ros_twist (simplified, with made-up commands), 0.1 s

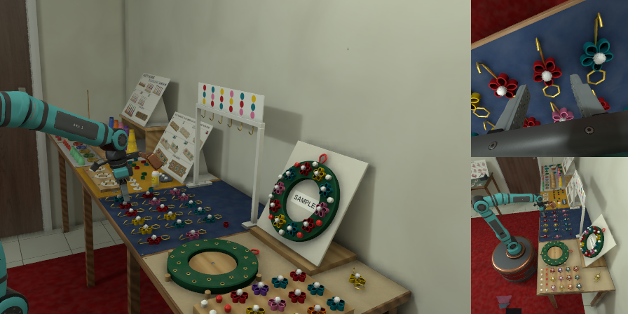R 513 223 47, 17 -3 -98, 14 99 -1, 56. Base. Camera 91 -1139 601, 54 80 -26, 84 -54 6

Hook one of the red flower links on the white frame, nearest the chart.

twist: {linear: {x: 0.006, y: -0.005, z: -0.038}, angular: {x: 0.00, y: 0.00, z: 0.00}}
gripper: {position: 0.056}
cmd_vel: {linear: {x: 0.000, y: 0.000}, angular: {z: 0.00}}
